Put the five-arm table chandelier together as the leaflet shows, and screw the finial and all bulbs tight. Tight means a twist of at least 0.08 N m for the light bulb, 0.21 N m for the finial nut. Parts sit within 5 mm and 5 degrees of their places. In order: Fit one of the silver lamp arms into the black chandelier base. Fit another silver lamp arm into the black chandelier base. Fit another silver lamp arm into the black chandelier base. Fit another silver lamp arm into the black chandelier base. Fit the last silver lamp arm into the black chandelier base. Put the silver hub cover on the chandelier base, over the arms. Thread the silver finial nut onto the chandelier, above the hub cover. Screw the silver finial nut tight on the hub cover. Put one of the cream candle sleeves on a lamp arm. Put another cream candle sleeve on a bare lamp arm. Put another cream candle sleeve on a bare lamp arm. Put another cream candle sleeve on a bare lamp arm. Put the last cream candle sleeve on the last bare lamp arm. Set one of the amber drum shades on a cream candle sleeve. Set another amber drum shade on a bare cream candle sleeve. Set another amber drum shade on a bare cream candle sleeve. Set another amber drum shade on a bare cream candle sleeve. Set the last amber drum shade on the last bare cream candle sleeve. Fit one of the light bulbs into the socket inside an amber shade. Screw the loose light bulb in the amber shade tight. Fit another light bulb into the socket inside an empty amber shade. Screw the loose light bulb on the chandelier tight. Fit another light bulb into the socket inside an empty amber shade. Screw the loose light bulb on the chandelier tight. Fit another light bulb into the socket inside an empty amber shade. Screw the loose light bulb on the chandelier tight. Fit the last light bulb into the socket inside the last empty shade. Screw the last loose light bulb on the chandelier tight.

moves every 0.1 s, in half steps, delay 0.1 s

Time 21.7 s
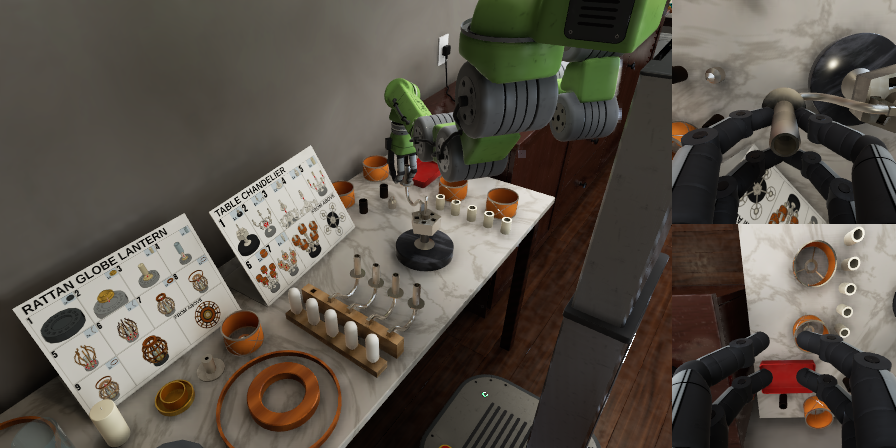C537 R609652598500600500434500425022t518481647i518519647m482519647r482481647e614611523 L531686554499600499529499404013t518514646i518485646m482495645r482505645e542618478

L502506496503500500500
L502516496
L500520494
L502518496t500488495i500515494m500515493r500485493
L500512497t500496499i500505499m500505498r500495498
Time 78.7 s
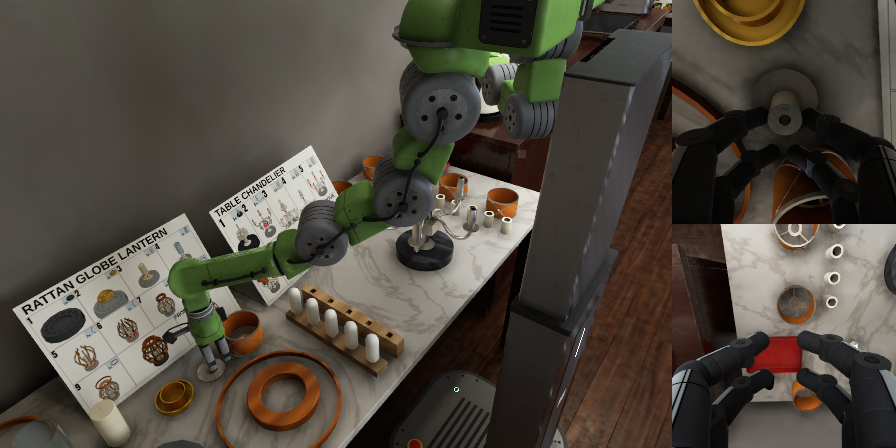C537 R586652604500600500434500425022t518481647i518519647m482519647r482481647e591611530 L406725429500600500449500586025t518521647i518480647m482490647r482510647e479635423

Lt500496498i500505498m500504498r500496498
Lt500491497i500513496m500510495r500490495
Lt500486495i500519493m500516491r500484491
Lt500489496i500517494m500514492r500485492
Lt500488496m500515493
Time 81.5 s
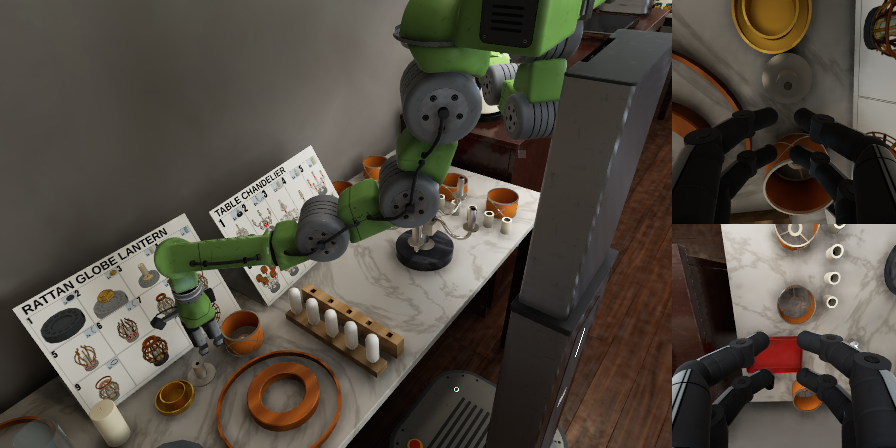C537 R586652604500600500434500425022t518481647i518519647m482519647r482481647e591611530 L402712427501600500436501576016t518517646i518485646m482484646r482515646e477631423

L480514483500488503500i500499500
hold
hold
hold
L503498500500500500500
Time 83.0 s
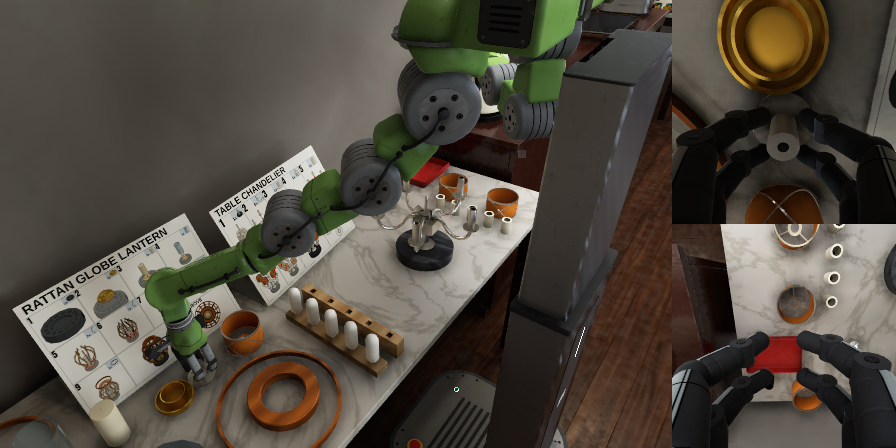C537 R586652604500600500434500425022t518481647i518519647m482519647r482481647e591611530 L397726424500600500428500570022t518519646i518481647m482481647r482519647e465627421

Lt500496500i500505500m500505500r500494500
Lm500506500
L503498500t500496501i500505500m500506500r500494500
Lt500496501i500505500m500506500r500494500
Lt500495500i500505500m500506500r500494500
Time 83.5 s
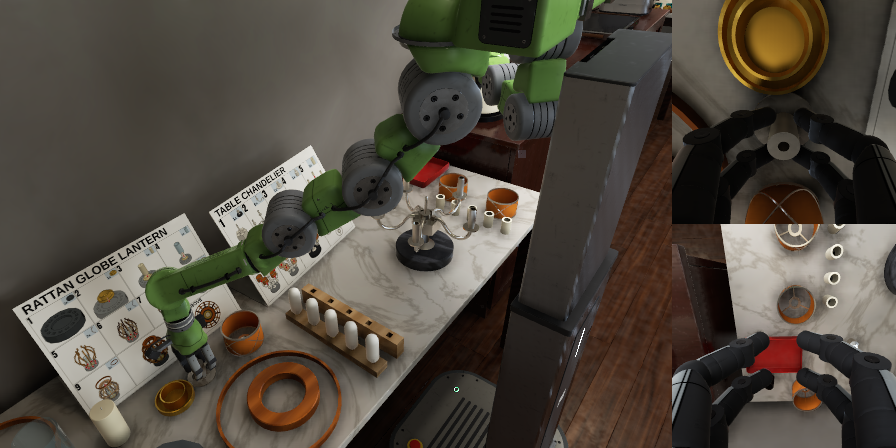C537 R586652604500600500434500425022t518481647i518519647m482519647r482481647e591611530 L397726424500600500428500570013t518515646i518486647m482487647r482513647e465627421

Lt500494500i500505500m500506500r500494500
Lt500494500i500505500m500506500r500495500
Lt500495500i500505500
Lt500497498i500505498m500506497r500494497
Lt500491494i500514492m500516491r500484491
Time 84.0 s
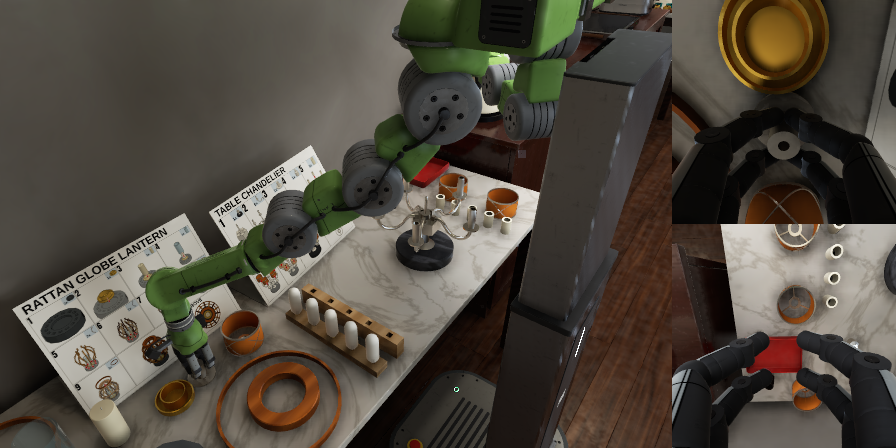C537 R586652604500600500434500425022t518481647i518519647m482519647r482481647e591611530 L397726424500600500428500570000t518507647i518492647m482493648r482507648e465627421

Lt500485491i500522486m500524485r500476485
Lt500484491i500523486m500526484r500475484
Lr500475485
hold
L504496499m500525485
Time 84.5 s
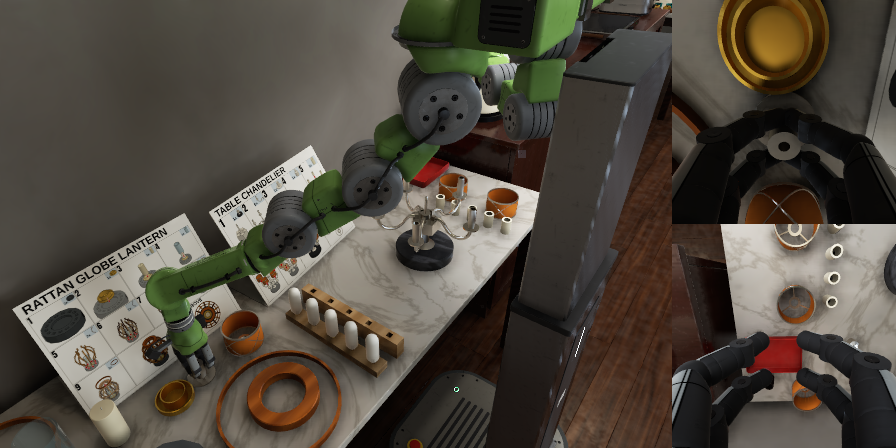C537 R586652604500600500434500425022t518481647i518519647m482519647r482481647e591611530 L397726424500600500428500570000t519506645i518495645m482495646r482505646e465627421

L506494500
hold
hold
Li500519489
Lr500478487
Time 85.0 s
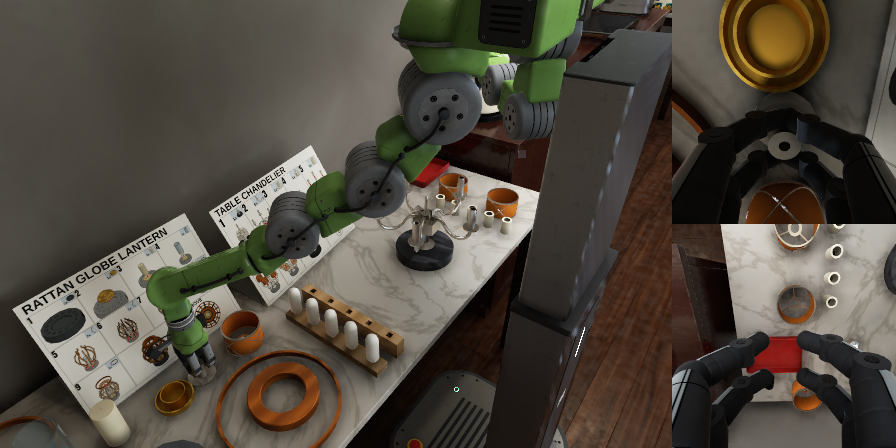C537 R586652604500600500434500425022t518481647i518519647m482519647r482481647e591611530 L397725424500600500428500570000t519505645i518498643m482496645r482502645e466628421

L502492499
L502480499
L504474499
L504482499
hold
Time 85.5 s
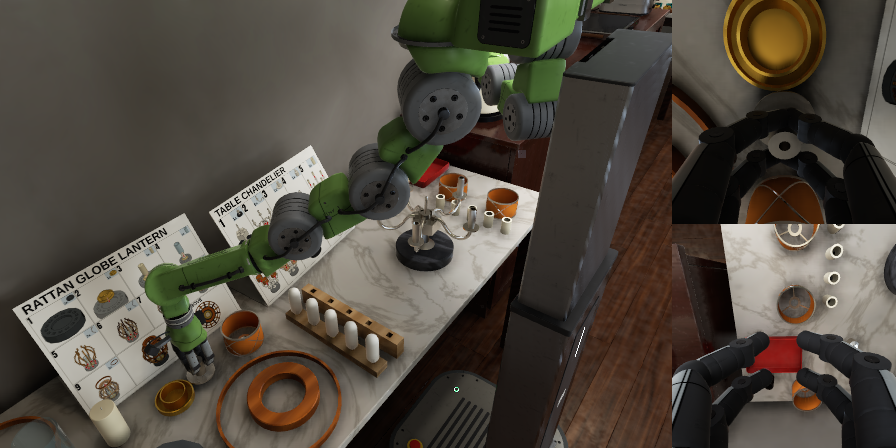C537 R586652604500600500434500425022t518481647i518519647m482519647r482481647e591611530 L397723424500600500428500570000t519506646i518499643m482495646r482502645e468629421

hold
hold
hold
hold
hold
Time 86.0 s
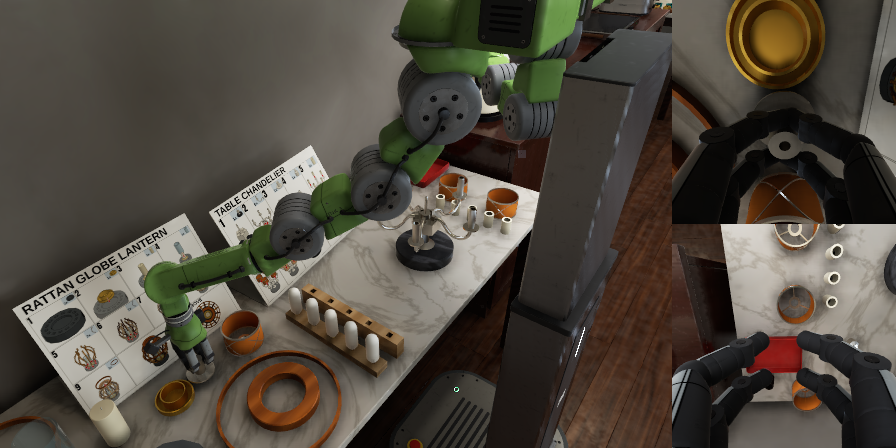C537 R586652604500600500434500425022t518481647i518519647m482519647r482481647e591611530 L397722424500600500428500570000t519506646i518499643m482494646r482501644e468629421

L503498500
hold
Lm500527484
L502498499t500483491
L502496499
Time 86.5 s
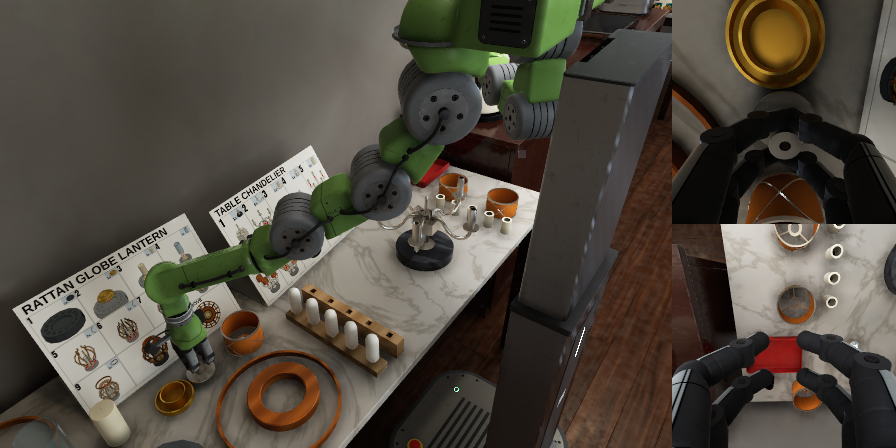C537 R586652604500600500434500425022t518481647i518519647m482519647r482481647e591611530 L397722424500600500428500570000t519506646i518500643m482492647r482501644e468629421

L502482499
L503464500
L508448503
L514440509t499482490
L532446528
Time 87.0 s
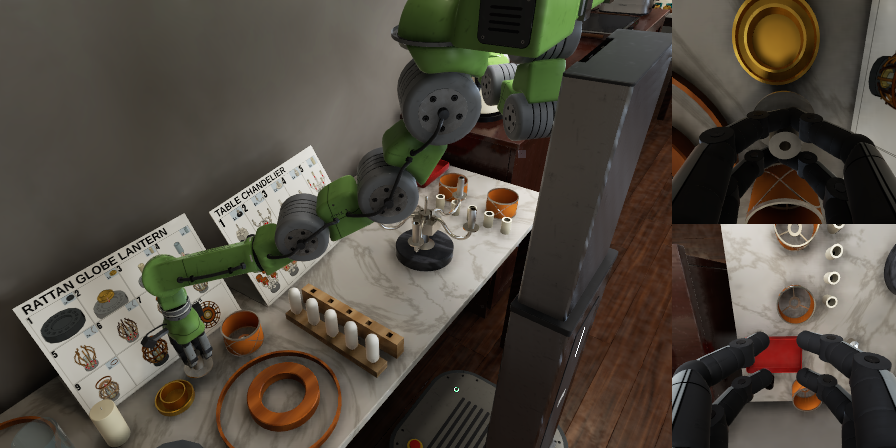C537 R586652604500600500434500425022t518481647i518519647m482519647r482481647e591611530 L397716424500600500428500570000t519507646i518500643m482492647r482502644e471630421

L554456549
L574466566
L586468576
L591470582
L592472584503500497500
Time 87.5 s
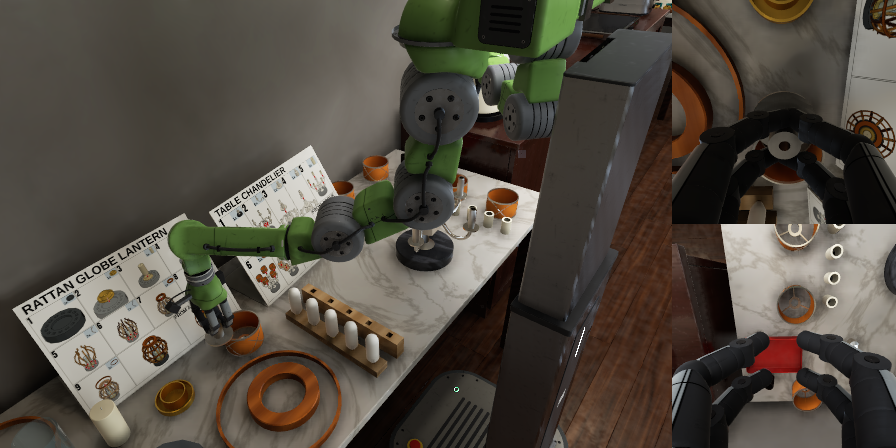C537 R586652604500600500434500425022t518481647i518519647m482519647r482481647e591611530 L412704438499600500428499570000t518506646i518500643m482493647r482501644e489635426

L594472583
L594472580
L596472578
L597472577
L597472574
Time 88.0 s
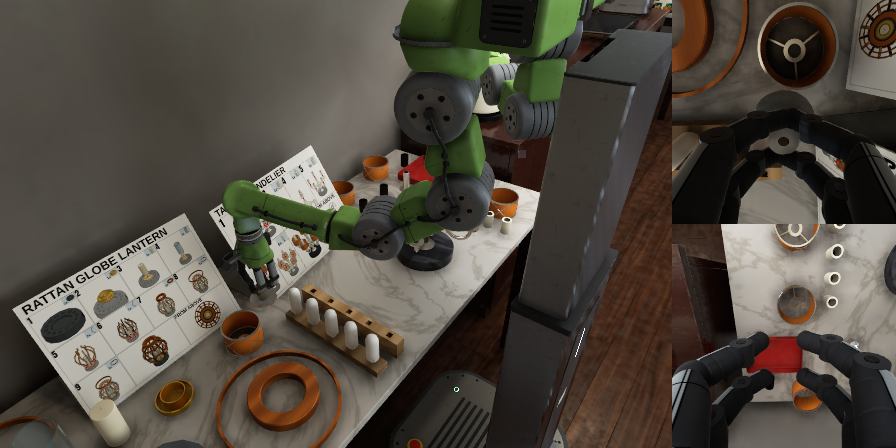C537 R586652604500600500434500425022t518481647i518519647m482519647r482481647e591611530 L437697460499600501428499570000t518507646i518499643m482494647r482500644e508638428

Re498502501 L599472573e543492497
L600470572503500497500
L600470569
L602472567m500529483
L603472566
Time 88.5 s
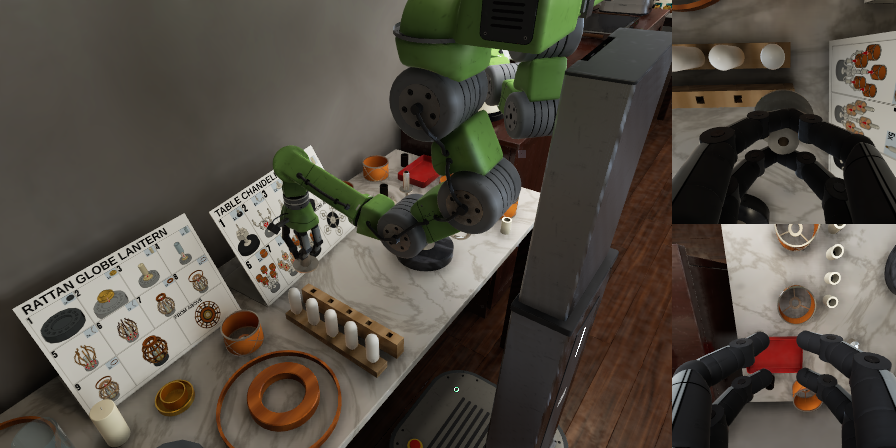C537 R586652604500600500434500425022t518481647i518519647m482519647r482481647e591612530 L463689480499600502428498570000t518507646i518499643m482493647r482500644e520637427

L605472565
L606470564
L607470561
L608470559503500497500
L608470557
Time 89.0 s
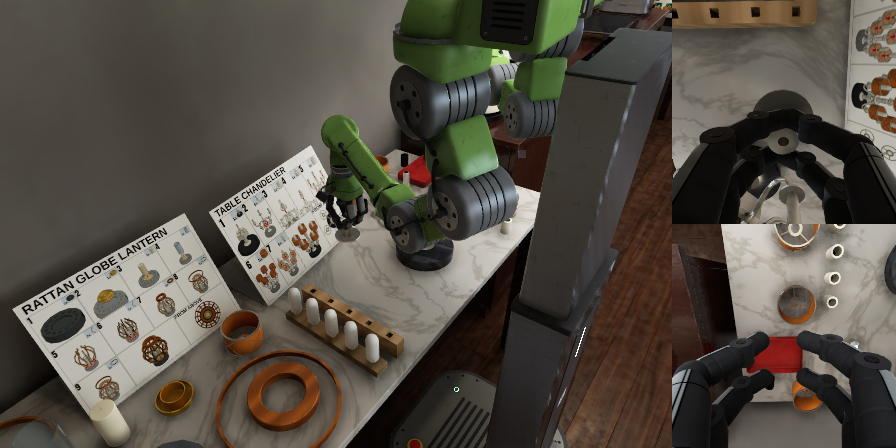C537 R586652604500600500434500425022t518481647i518519647m482519647r482481647e591612530 L491681497499600502428498570000t518506646i518500643m482492648r482500644e524636428

L611470554
L612472551502500499500
L612470551
L610470550
L609470548
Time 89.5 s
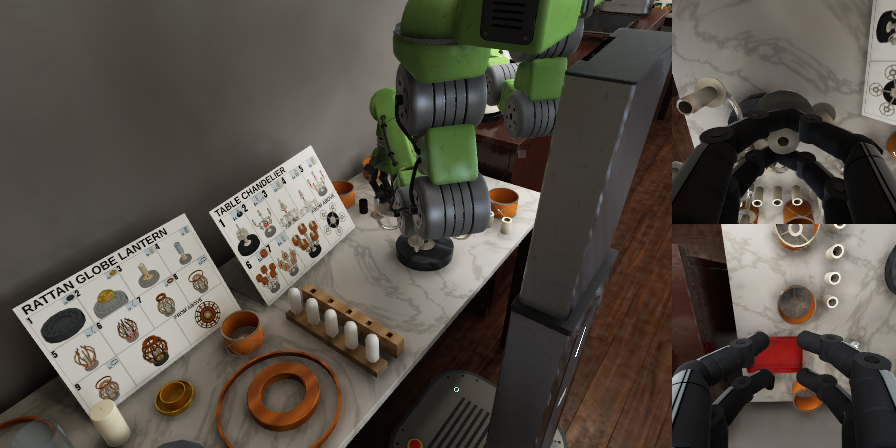C537 R586652604500600500434500425022t518481647i518519647m482519647r482481647e591612530 L520673512499600503428497570000t518506646i518500643m482492648r482500644e527634437

L596476543503500497500
L579482535
L553498520
L528514510
L511516504
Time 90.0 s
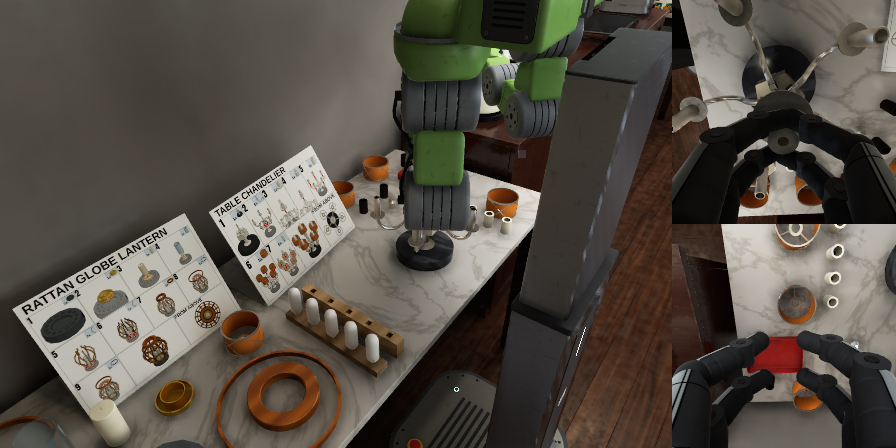C537 R587652604500600500434500425022t518481647i518519647m482519647r482481647e591612530 L543669523499600504428497570000t518507646i518499643m482491648r482500644e532631448

hold
hold
hold
hold
hold
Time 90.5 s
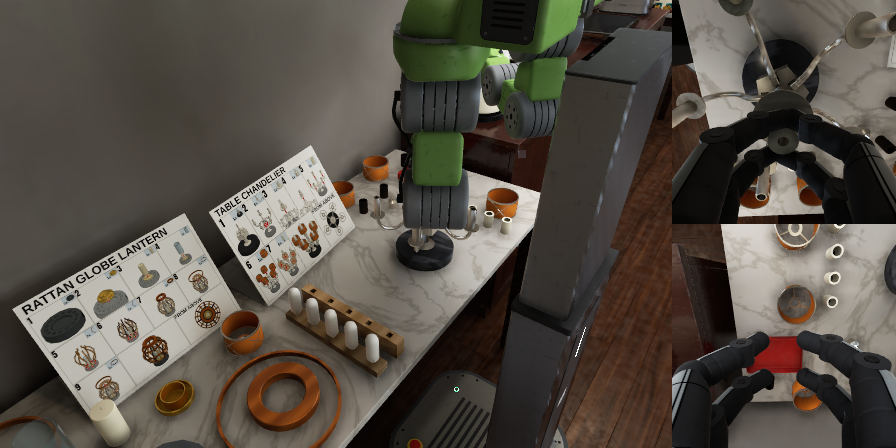C537 R586652604500600500434500425022t518481647i518519647m482519647r482481647e591612530 L544671523500600504428497570000t518507646i518499643m482491648r482500644e533633449

L499498496
hold
hold
hold
L500502497495500504500
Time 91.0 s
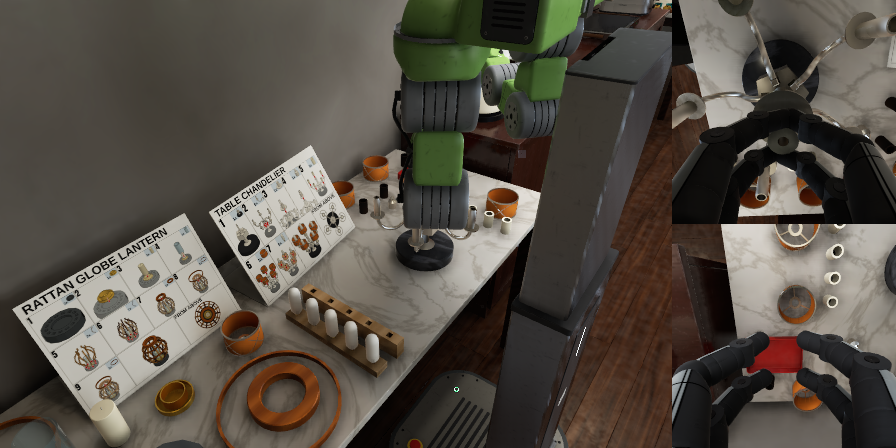C537 R586652604500600500434500425022t518481647i518519647m482519647r482481647e591612530 L544671523500600504428497570000t518506646i518499643m482491648r482500644e533633448

L500508497490500506500
L500512497
L500516497
L502518496
L499516496
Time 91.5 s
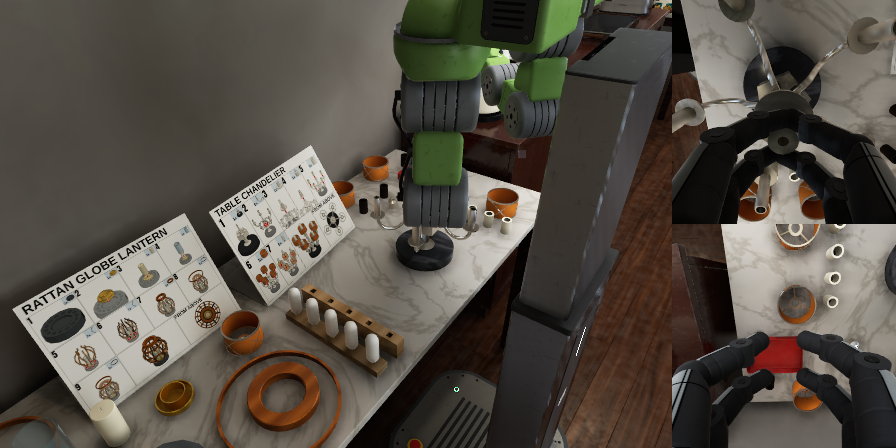C537 R587652604500600500434500425022t518481647i518519647m482519647r482481647e591612530 L544674523497600499428499570000t518506646i518500643m482491648r482500644e533632450

L499510496
hold
hold
hold
L500512497
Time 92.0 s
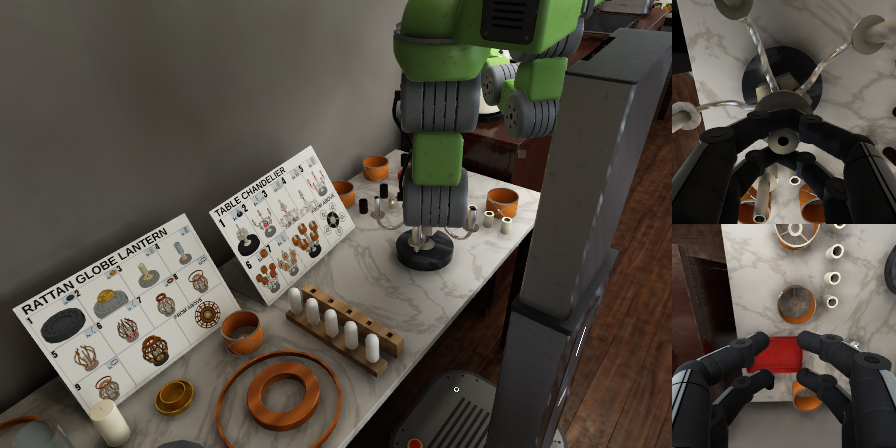C537 R586652604500600500434500425022t518481647i518519647m482519647r482481647e591612530 L544677523497600499428499570000t518506646i518500643m482492648r482500644e533634450

L500528497
L502538496
L500538497
L500536497
L500532497t500487494i500512494m500521487r500488493
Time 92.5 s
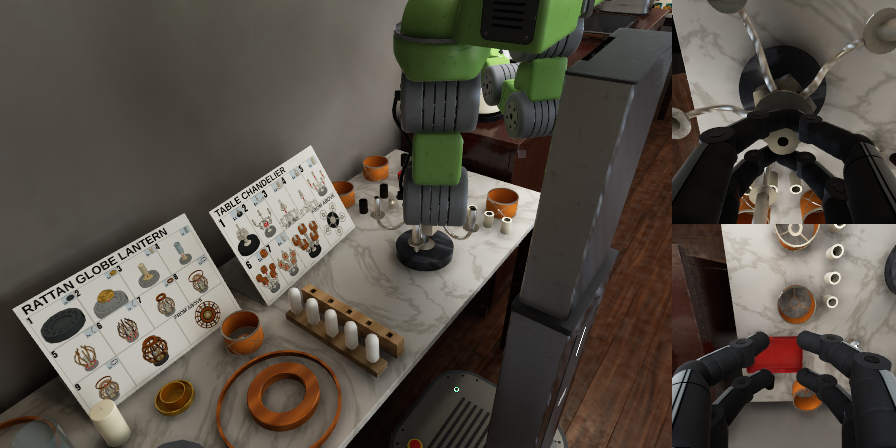C537 R586652604500600500434500425022t518481647i518519647m482519647r482481647e591612530 L544684523497600499428499570000t518507646i518499643m482491648r482500643e533637449

L502520496t500496499i500501501m500508496r500499500
Lt500504501i500492503m500498499r500509503
Lt500510500i500486503m500492499r500515503
Lt500514500i500481502m500488499r500518502
Lt500508500i500484501m500491500r500516501
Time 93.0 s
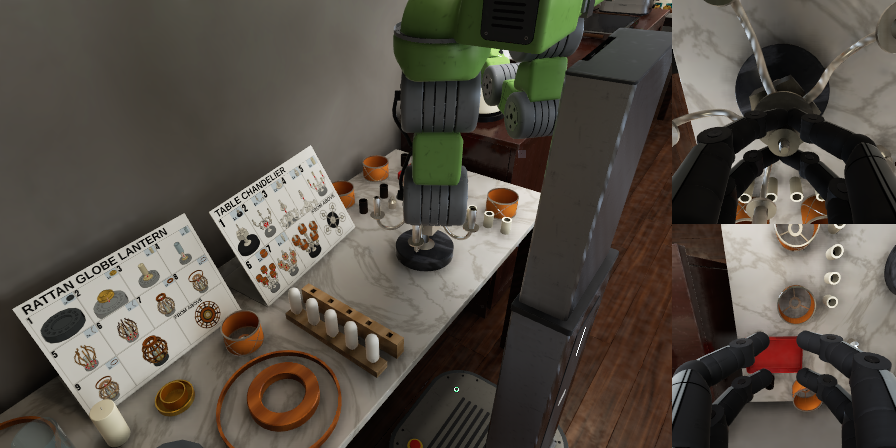C537 R586652604500600500434500425022t518481647i518519647m482519647r482481647e591612530 L544689523497600499428499570001t518511647i518493645m482490647r482506645e533639448

Li500493500m500496500r500507500
Li500499500r500501500
Li500502500
hold
hold
R492492494500492500500 L500478497t500506500i500494500m500493500r500506500
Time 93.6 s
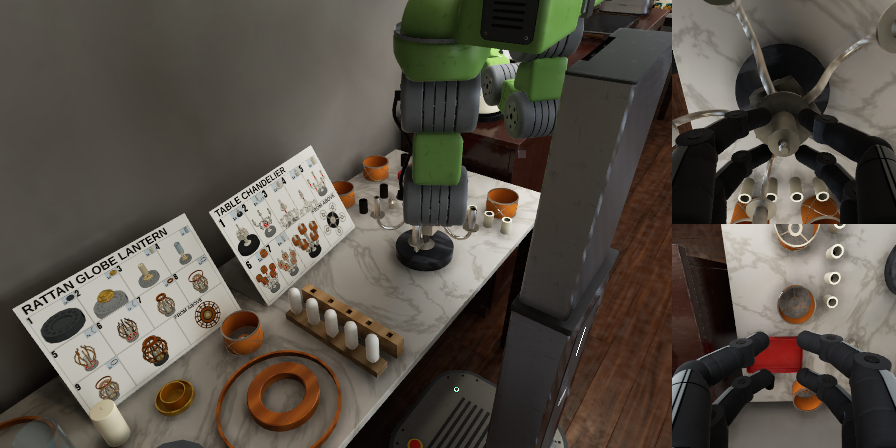C537 R586652604500600500434500425022t518481647i518519647m482519647r482481647e591612530 L544689523497600499428498570021t518519647i518482646m482482646r482518646e533639448

R481488490500482500500e494500500 L500458497t500512500i500488500m500488500r500512500e501494504
R464504486500468500500 L497444497t500516500i500484500m500483500r500517500
R450526483500454500500 L492442494t500517500i500482500m500482500r500518500
R435544477500438500500 L472450487t500517500i500482500m500482500r500518500
R425554475501428502500 L450464477t500517500i500481500m500482500r500518500
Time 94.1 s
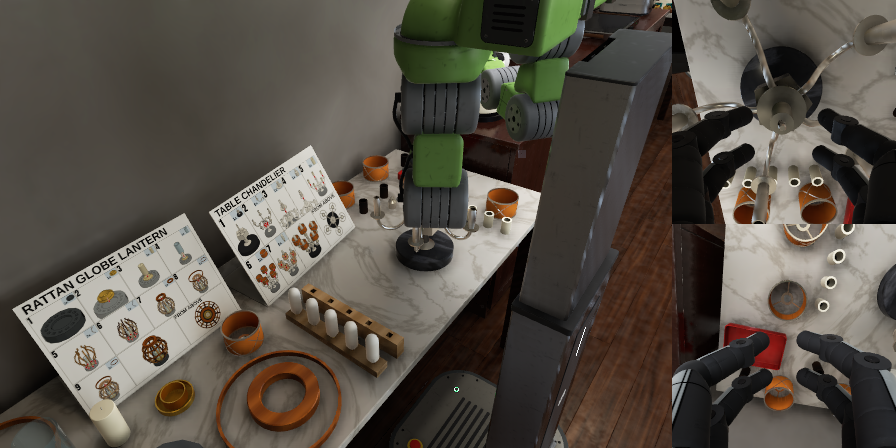C537 R578655601500600500458500409022t518481647i518519647m482519647r482481647e589613529 L543677523497600500428498570059t518538647i518463646m482463647r482537646e533636449

R420558472501424502500 L421474465t500517500i500482500m500482500r500518500
R417560472501424502500 L398480457i500487500m500487500r500513500
R417560472501424502500 L388482452
R417560472501422502500 L384482450
R418560473501422502500 L381484450
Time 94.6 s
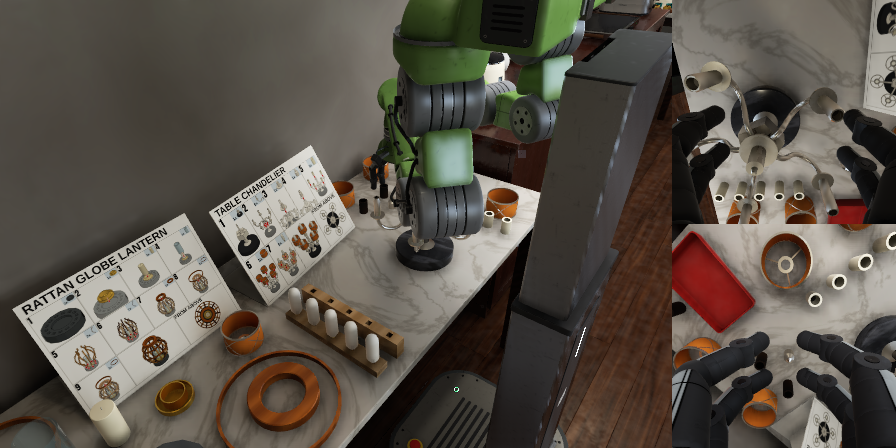C537 R556672595500600500527499404022t518481647i518519647m482519647r482481647e583621524 L518670513498600500428499570100t518558647i518442647m482442647r482558647e527633441

R418562473501422502500 L381484450
R421572474501424502500 L381482450
R425582475501428502500 L383482449500500500500
R436592479501440502500 L383482446
R449600484503452503500 L383482443
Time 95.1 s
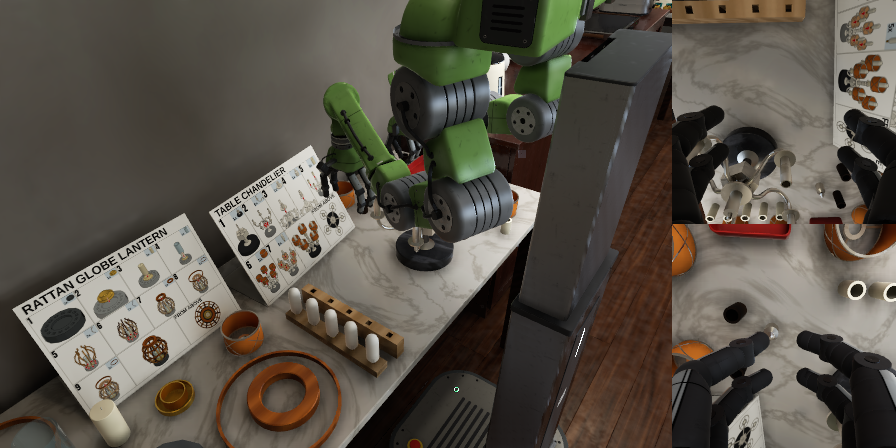C537 R534691588501600499583499444022t518481647i518519647m482519647r482481647e576627523 L487666500499600500428499570100t518558647i518442647m482442647r482558647e521628434

R467598489501468504500 L386482437
R482586492501482504500e488520508 L390482429
R493566495503492503500 L396480424
R499546498 L402480419
R502524499 L406482412498500501500
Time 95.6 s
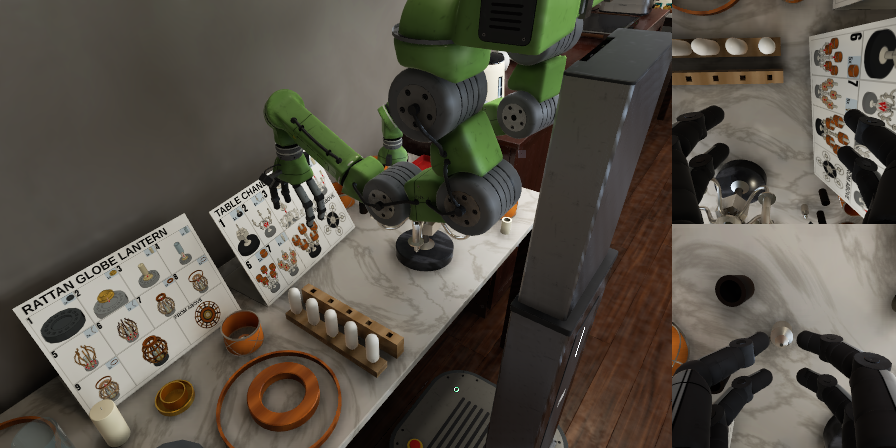C537 R527714586500600499593500464022t518481647i518519647m482519647r482481647e571632525 L457661482499600501428499570100t518558647i518442647m482442647r482558647e514623433

R502506499501500502500 L410482406e459488493
R502498499 L414482400e457494490
L420480397e457492487
L425482393498500501500e456484483
Re497498503 L430482393e457478479
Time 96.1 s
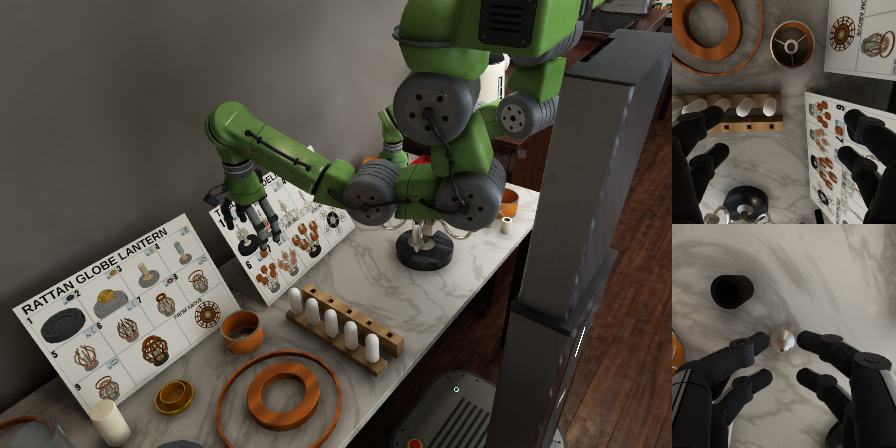C537 R527716586499600500593501464022t518481647i518519647m482519647r482481647e571634525 L434656456500600501428499570100t518558647i518442647m482442647r482558647e504619430

L438484400
L446484412498500501500
L459488432
L472492453
L486496475
